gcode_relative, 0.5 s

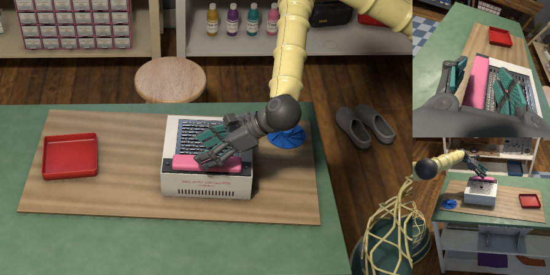R 794 185 172, 79 3 -61, 3 -100 0, 66. Base. Camera 717 1304 1332, 5 -71 -70, -100 -8 2

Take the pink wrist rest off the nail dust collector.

G91 G1 X0.8 Y-0.5 Z-30.1 A0.0 B0.0 C0.0 S65.8
